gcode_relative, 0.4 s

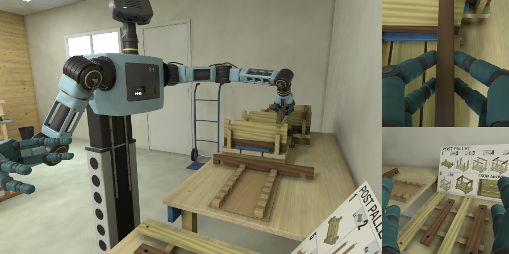R 293 -490 242, 87 49 -7, 48 -87 -12, 112, tips 19 -66 131, 19 66 131, -19 66 131, -19 -66 131. L 569 543 234, -6 67 -74, 100 8 -1, 11, tips 19 14 130, 19 -14 131, -19 -13 131, -19 14 130. Base. Camera 758 -715 399, -50 84 -20, 86 51 -1

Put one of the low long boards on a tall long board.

T2 G91 G1 X0.2 Y-0.4 Z-22.6 A0.0 B0.1 C0.1 S0.0
